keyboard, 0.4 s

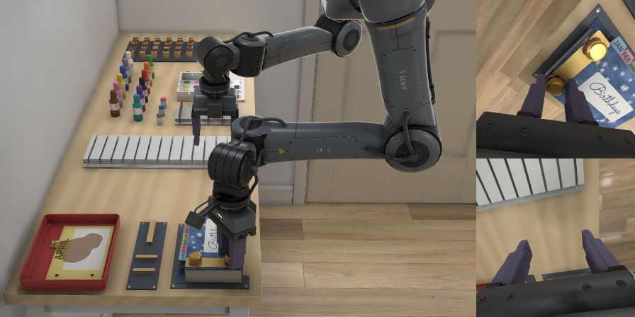R -48 749 1268, 0 100 -1, 100 0 -1, 75. L -8 808 925, 0 100 0, -54 0 84, 31. Base. Camera 872, 0 54 84, 100 -1 0

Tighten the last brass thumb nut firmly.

L> q4 x28
